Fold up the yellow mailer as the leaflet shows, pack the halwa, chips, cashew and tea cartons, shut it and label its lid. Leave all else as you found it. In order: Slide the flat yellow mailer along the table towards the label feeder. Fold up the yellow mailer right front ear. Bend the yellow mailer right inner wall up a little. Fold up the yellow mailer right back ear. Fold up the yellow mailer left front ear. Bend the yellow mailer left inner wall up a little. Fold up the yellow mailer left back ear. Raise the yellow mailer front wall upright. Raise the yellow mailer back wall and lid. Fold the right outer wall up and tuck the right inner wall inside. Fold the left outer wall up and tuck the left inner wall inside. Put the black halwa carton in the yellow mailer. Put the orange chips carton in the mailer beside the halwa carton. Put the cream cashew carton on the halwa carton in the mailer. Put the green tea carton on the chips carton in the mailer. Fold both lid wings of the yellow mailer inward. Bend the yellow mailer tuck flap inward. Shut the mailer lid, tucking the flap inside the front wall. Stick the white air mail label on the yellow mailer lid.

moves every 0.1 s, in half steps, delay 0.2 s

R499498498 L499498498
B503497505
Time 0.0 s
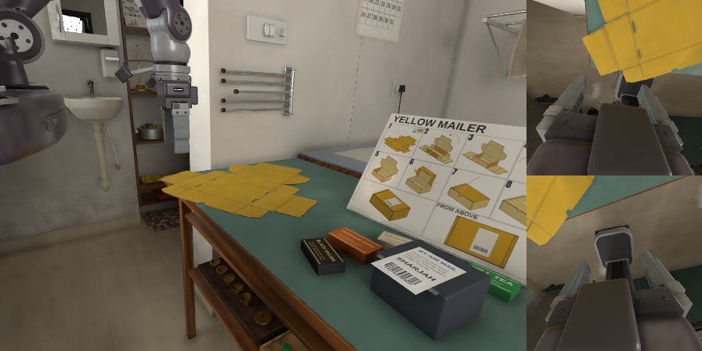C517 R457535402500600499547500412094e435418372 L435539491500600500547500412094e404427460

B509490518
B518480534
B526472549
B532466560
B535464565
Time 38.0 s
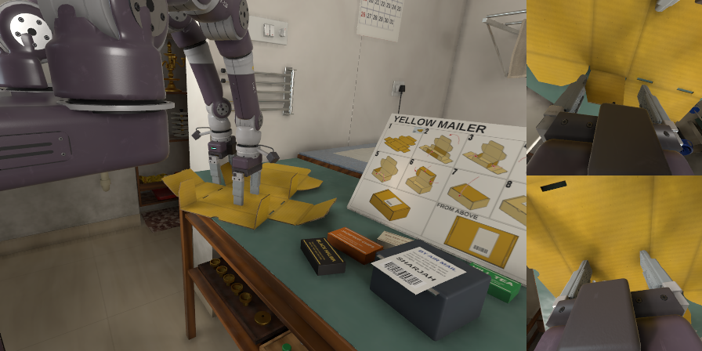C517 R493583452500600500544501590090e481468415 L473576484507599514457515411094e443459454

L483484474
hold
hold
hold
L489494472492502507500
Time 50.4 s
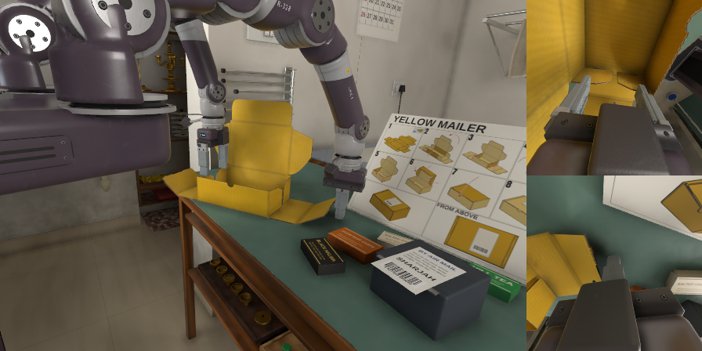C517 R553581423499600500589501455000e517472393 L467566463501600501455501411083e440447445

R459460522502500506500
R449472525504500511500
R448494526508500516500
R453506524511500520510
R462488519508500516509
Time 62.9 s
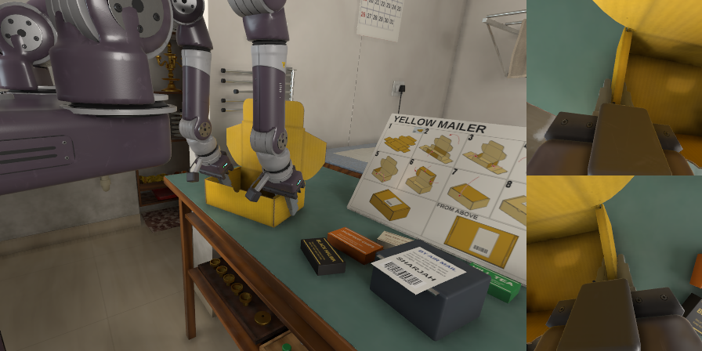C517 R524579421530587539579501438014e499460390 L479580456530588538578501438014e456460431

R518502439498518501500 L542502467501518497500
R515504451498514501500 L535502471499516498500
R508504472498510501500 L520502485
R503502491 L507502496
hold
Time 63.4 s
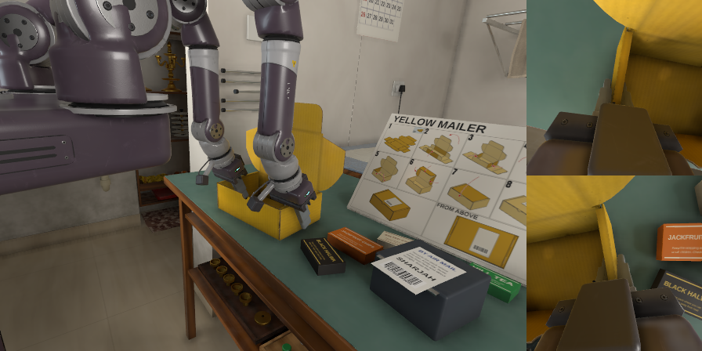C517 R528580408534588534569501428014e503460384 L489580448535588533569500427014e458461427

hold
R499494498503500495520 L497494497504500494520
R496484495 L496484493504500492500
R490466491495500504500 L488466489485500501500
R487450485484500514500 L485448486463500508500
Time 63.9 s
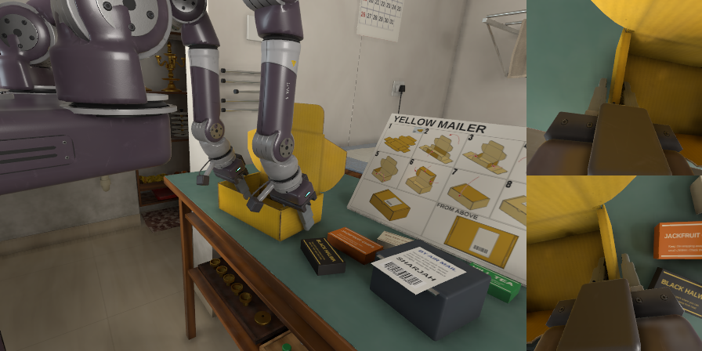C517 R528579407536587534569500427034e503459384 L490579447537587533568499427034e458460425

R485446486479500520500 L480446490460500513500
R486458490483500518500 L480458496476502517500
R491466492486502515500 L486466496489502516500
R493470492487502513500 L489470493492500515500
R492472490487500513500 L494470489492500515500
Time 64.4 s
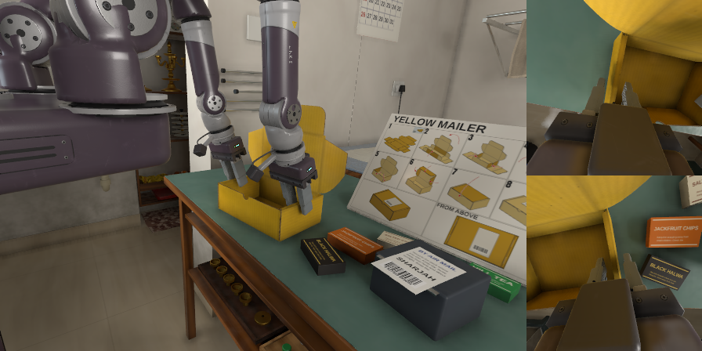C517 R525568404524595522569500427034e500446381 L486568445528595511568489428034e451447431

R491470492487498513500 L490472491494502515500
R489470493488500515500 L487472494496502514500
R492476488487494513515 L479474494496500514500
R510492461483462506500 L444478498499492515500
R527510436482428502515 L408482502501484515500
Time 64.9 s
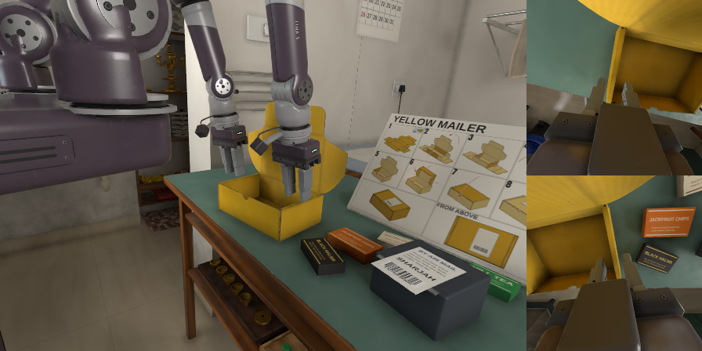C517 R523560402511599510570500429048e498437379 L483560443513599506569495428034e447439429

R533520423484410503500 L391484501498480511500
R535520421487406504515 L389486502492480507500
R536522420489406506500 L387486502490480508500
R533520428492414507500 L396486503492482509500
R518512454495446504500 L435492501496488506500
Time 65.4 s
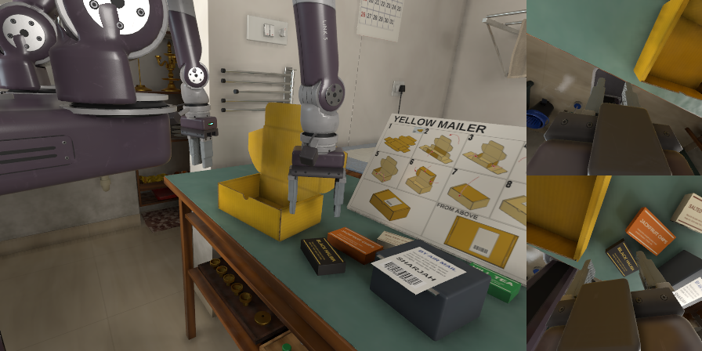C517 R531563385503600503600498492078e507440372 L459556443504600503579499439034e439432432

R506504481
hold
hold
hold
hold
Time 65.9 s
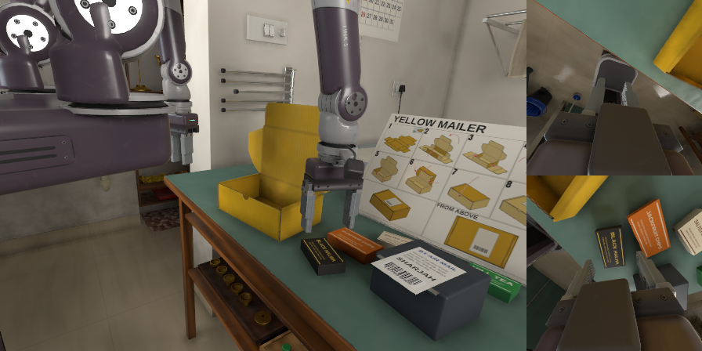C517 R535566377499600500597501524078e512443367 L448554443501600500583500445034e433429435

R496498499 L496498499
R496496499 L494496500
hold
hold
hold
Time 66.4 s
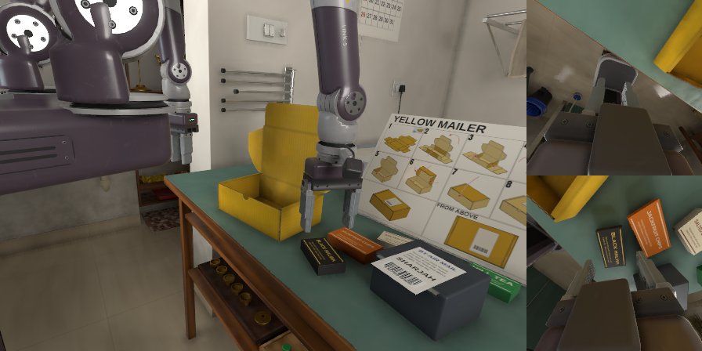C517 R534566377499600500597501524078e512443367 L447554443501600500583500445034e433428435

R494530500499502498497
R490562501499506498500
R492570501499504498497
R498562501
R498542501502500499497
R497522499
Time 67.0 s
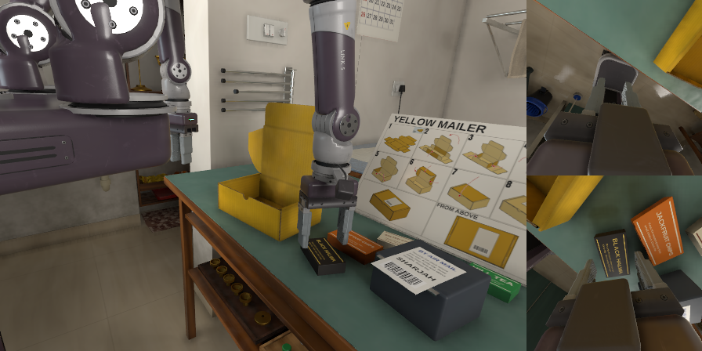C517 R533576377500600499598501522072e516451369 L447554444501600500583500445034e433428435

R497508499499500498497
hold
R498498501500500500497
hold
R497498499500500500497
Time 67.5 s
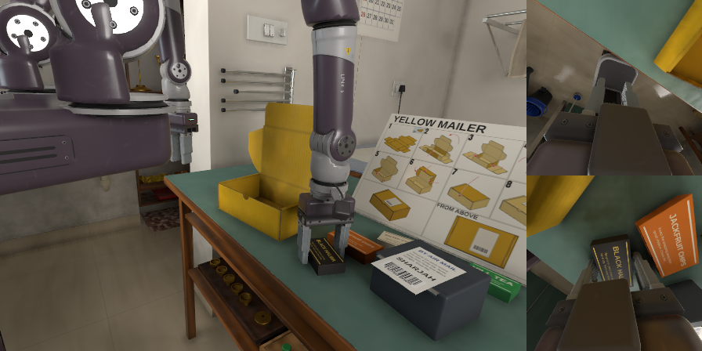C517 R533583377500600499598500522066e518457370 L447554443501600500583500445034e433428435

hold
R498498501500500500497
hold
R499498498499500498497
hold
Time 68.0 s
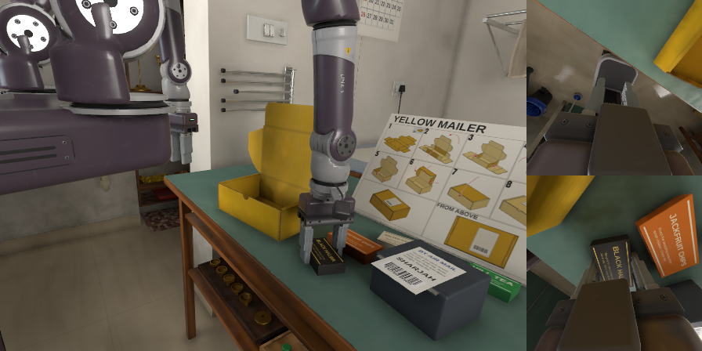C517 R533583377500600500598500522057e518457370 L447554443501600500583500445034e433428435

R498498501500500500497
R498498501
hold
R497492499
R497462499
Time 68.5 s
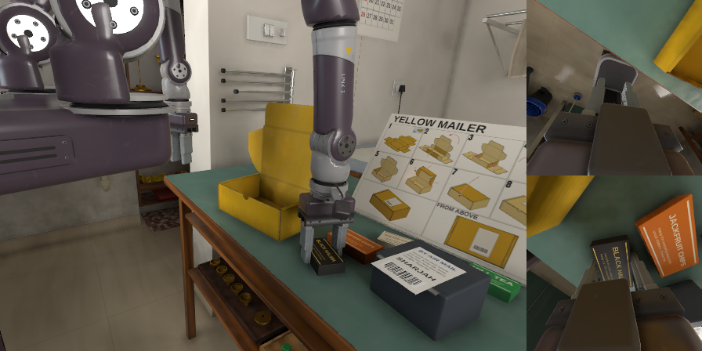C517 R533583377500600499598500522055e518457371 L447554443501600500583500445034e433428435

R498436501
R497452499 L497498499500500500500
R497482499
R498496501
hold
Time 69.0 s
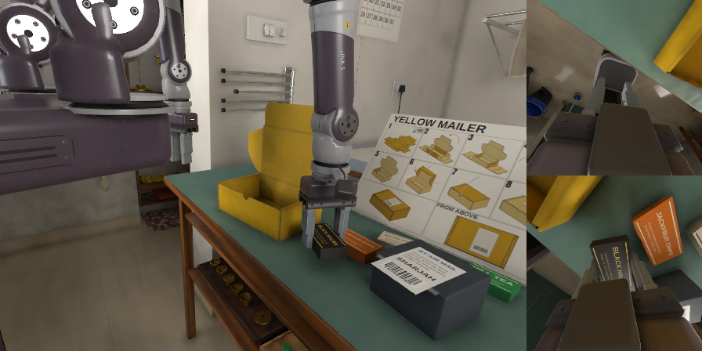C517 R533574377500600499598500522055e515449369 L447554443500600500583500445034e433428435

hold
hold
R497448503502520499500
R491406511502538499500
R472420541500544500500
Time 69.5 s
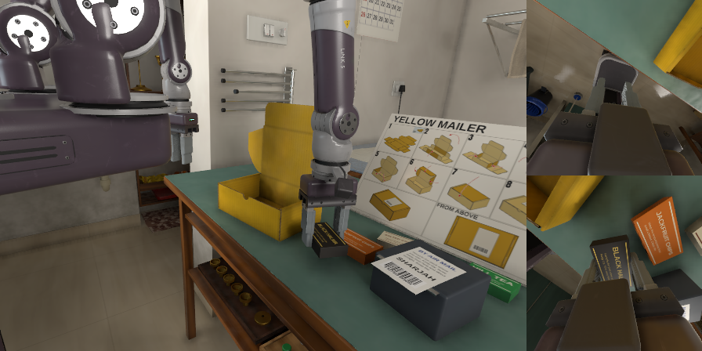C517 R533573377500600499598501520055e513446368 L448554443500600500583500445034e433428435

R453458573500546500500 L496500499
R441482596501546502500
R436492604501546502500
R433498607503546501500
R431498608503546501500
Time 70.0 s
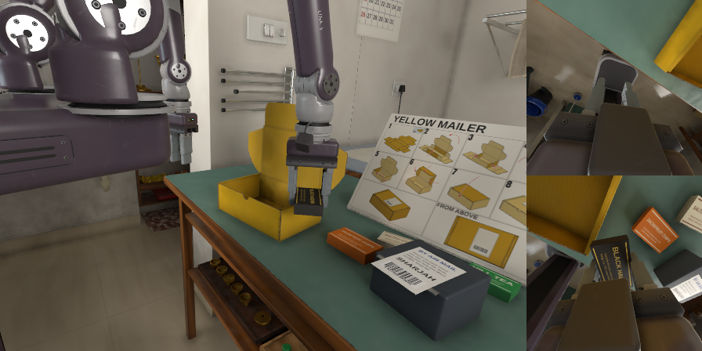C517 R525559391501600500598499482055e503437376 L447554443500600500583500445034e433428435

R433496607503546501500
R433496607503544501500
R433498609503544501500
R437504601503542501500
R460538562503528501500
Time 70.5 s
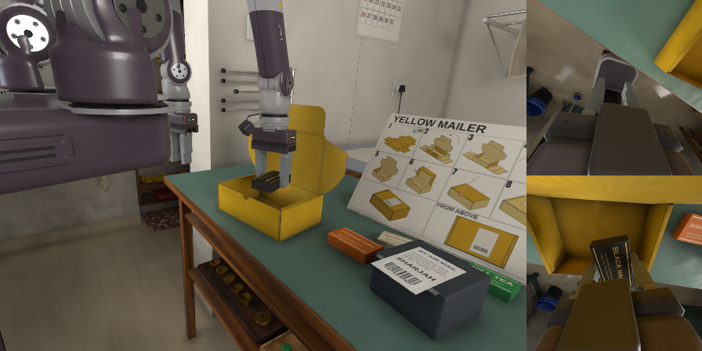C517 R508559420501600499582499442055e489439393 L447554443500600500583500445034e433428435

R484576522
R497592503
R499588498
R499560496
R497532499
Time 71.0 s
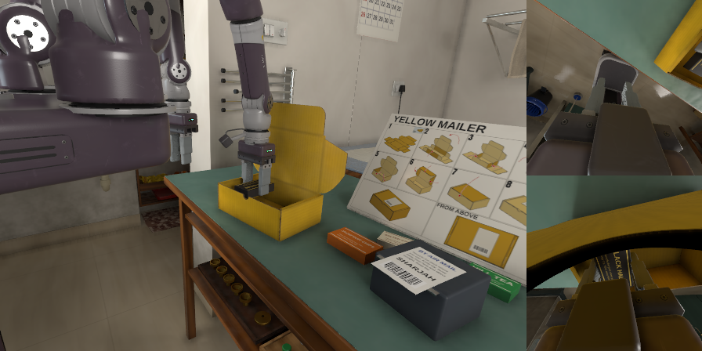C517 R499573435501600499568499427055e485453405 L447554444500600500583500445034e433428435

R497512499
R499502498502500499513
hold
hold
hold
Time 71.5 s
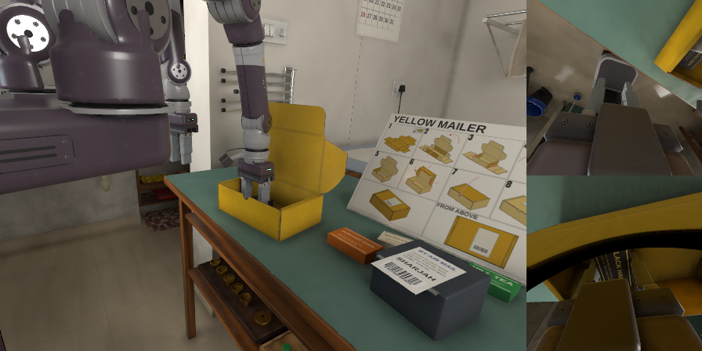C517 R499582434501600500568500427062e487461407 L447554443500600500583500445034e433428435

hold
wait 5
R501458497
R501418497
R499402498
R504408492498496501500
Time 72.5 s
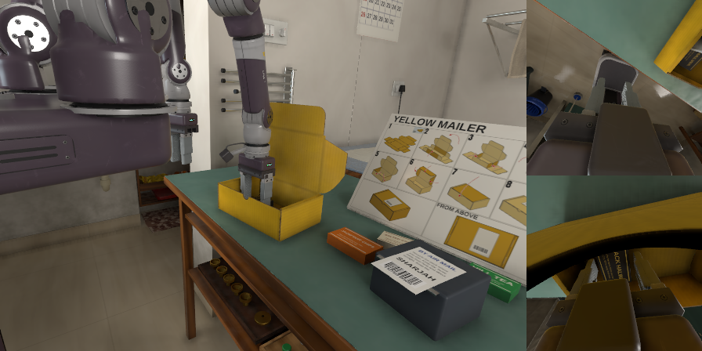C517 R500576434501600501568500427068e486458406 L447554444500600500583500445034e433428435

R531442460498472501500
R562480426498450501504
R578498411498440501500
R581500409500436500500
R582500411499436498500
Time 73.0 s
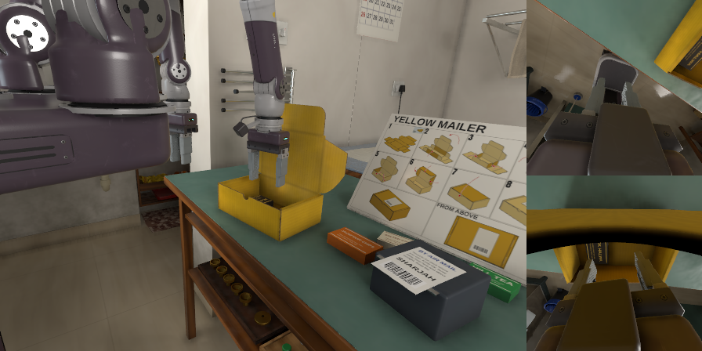C517 R509561424500600501584500446072e489442396 L447554444500600500583500445034e433428435

R584500417497438499504
R590498421497436499500
R595498426499436498500
R599500431499438496500
R598502433497436497505
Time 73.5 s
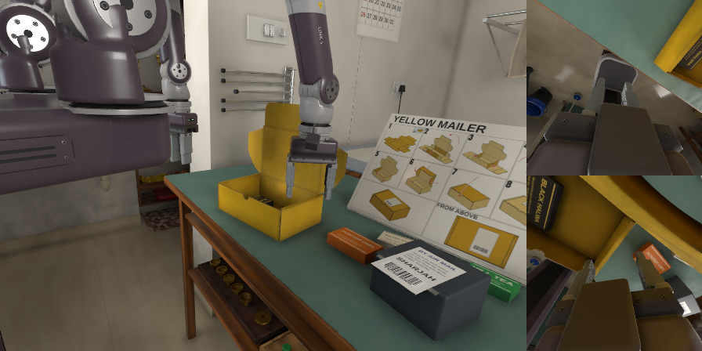C517 R532561402499600501600501504076e505442382 L447554443500600500583500445034e433428435

R582518443497436499500
R564532457499442498500
R536524475499464498500
hold
hold
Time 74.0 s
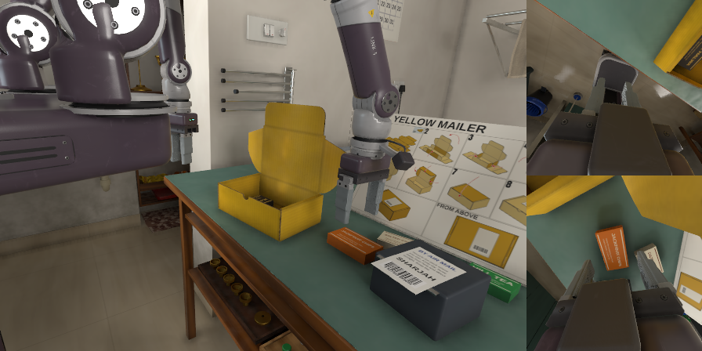C517 R554566388498600500583501556081e518450372 L448554443500600500583500445034e433428435

hold
hold
R494528500501502497497
R487556500501504496500
R489566499499502498497
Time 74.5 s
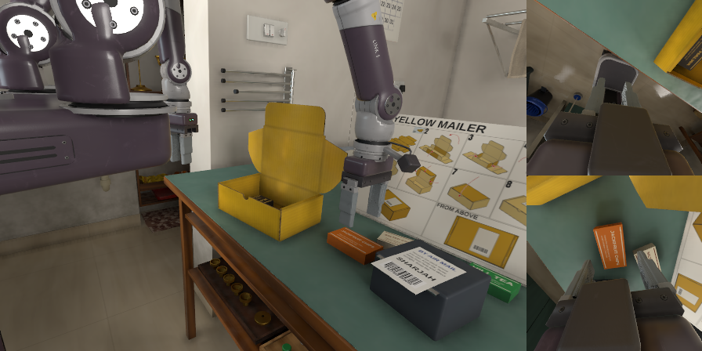C517 R554569387499600500582500557078e520452372 L447554443500600500583500445034e433428435

R496560499
R497542499500500500497
R497522499
R498508501501500497497
hold
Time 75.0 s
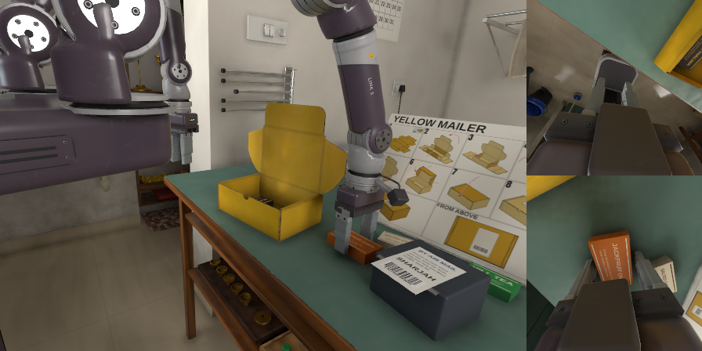C517 R553582387500600500582500557072e522462373 L448554443500600500583500445034e433428435

R497498499500500500497
hold
R498498501500500500497
hold
R497496499500500500497
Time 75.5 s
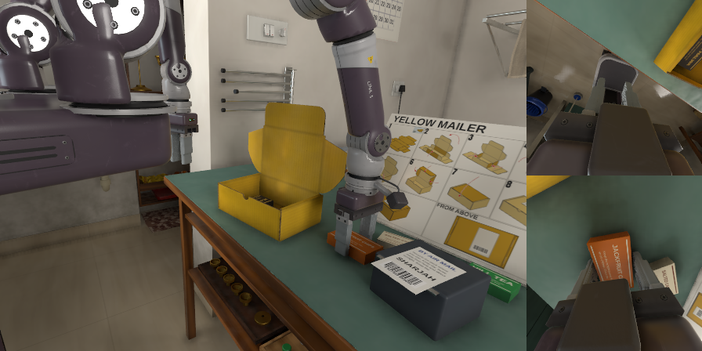C517 R553583387500600500582500557063e523464373 L447554443500600500583500445034e433428435

hold
R497498499500500500497
hold
R498498501500500500497
hold
